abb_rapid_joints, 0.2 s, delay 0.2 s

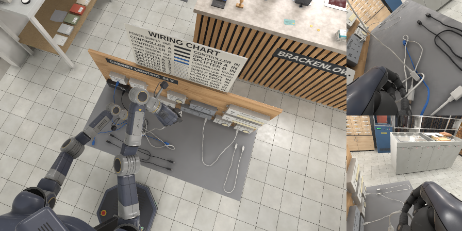R joints -20 105 41 15 -96 -115 121, 651 -232 444, 41 -29 -86, -58 -82 0, 0, tips 18 38 106, 19 50 108, 7 45 63, -10 43 56, -22 42 51. L joints 7 63 -53 32 81 -72 -74, 618 36 40, 0 0 -100, -8 100 0, 0, tips 18 -37 107, 20 -51 108, 6 -45 63, -10 -43 56, -22 -42 51. Torso joints 669. Base. Camera 341 -312 1402, 30 10 -95, 33 -95 0
T_ROB_R: MoveAbsJ [-19.6,105.1,40.9,14.8,-96.2,-114.7,121.2], vmax, fine, tool0;
T_ROB_R: g_MoveTo 0.0;
T_ROB_R: Set_thumb [18.1,38.3,106.3];
T_ROB_R: Set_index [19.5,50.0,107.6];
T_ROB_R: Set_middle [6.7,44.8,63.0];
T_ROB_R: Set_ring [-9.8,42.5,55.7];
T_ROB_R: Set_little [-22.0,42.0,50.7];
T_ROB_L: MoveAbsJ [6.8,63.4,-52.8,31.9,81.2,-71.9,-74.4], vmax, fine, tool0;
T_ROB_L: g_MoveTo 0.0;
T_ROB_L: Set_thumb [18.1,-37.1,106.6];
T_ROB_L: Set_index [20.3,-51.1,108.0];
T_ROB_L: Set_middle [6.4,-45.0,62.7];
T_ROB_L: Set_ring [-9.9,-42.9,55.8];
T_ROB_L: Set_little [-21.8,-42.0,50.8];
Set_torso [669.3];
Set_base [0.0,0.0,0.0];

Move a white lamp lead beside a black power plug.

T_ROB_R: MoveAbsJ [-12.3,108.1,41.0,9.3,-94.1,-111.8,120.0], vmax, fine, tool0;
T_ROB_R: Set_thumb [18.8,44.4,102.4];
T_ROB_R: Set_index [20.2,43.7,103.8];
T_ROB_R: Set_middle [6.7,44.1,63.5];
T_ROB_R: Set_ring [-9.9,42.7,55.5];
T_ROB_R: Set_little [-21.4,41.3,51.3];
T_ROB_L: MoveAbsJ [7.2,63.1,-53.0,32.8,80.9,-71.7,-74.2], vmax, fine, tool0;
T_ROB_L: g_MoveTo 0.5;
T_ROB_L: Set_thumb [18.1,-43.0,104.0];
T_ROB_L: Set_index [20.6,-45.4,104.7];
T_ROB_L: Set_middle [6.4,-44.3,63.3];
T_ROB_L: Set_ring [-10.3,-42.5,55.8];
T_ROB_L: Set_little [-21.1,-41.2,51.4];
